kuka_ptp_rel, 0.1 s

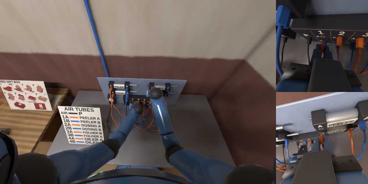R joints -18 15 102 -11 -79 16, 628 -79 1063, 64 1 -77, 1 -100 0, 16. L joints -26 17 63 -37 -54 34, 628 73 874, 64 23 -74, -1 -95 -31, 16. Torso joints 802. Base. Camera 106 3 1722, 62 3 -78, 4 -100 0

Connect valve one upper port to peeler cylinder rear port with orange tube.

R: PTP_REL {A1 0.19, A2 0.60, A3 -0.84, A4 0.11, A5 0.27, A6 -0.13}
R: GRIP(0.4)
L: PTP_REL {A1 0.30, A2 0.78, A3 -1.08, A4 -0.02, A5 0.42, A6 -0.06}
L: GRIP(0.4)
